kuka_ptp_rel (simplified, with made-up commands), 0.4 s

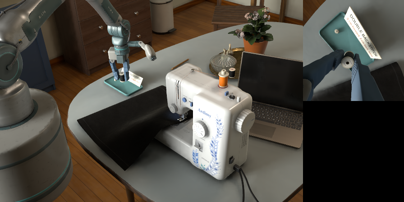R joints -14 66 79 0 35 162, 647 158 806, 0 0 -100, 53 -85 0, 27. Torso joints 286. Base. Camera -312 -979 1683, 58 59 -57, 68 -73 -7

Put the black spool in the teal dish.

PTP_REL {A1 0.02, A2 0.78, A3 -0.50, A4 0.00, A5 -0.28, A6 -0.02}
GRIP(19.2)
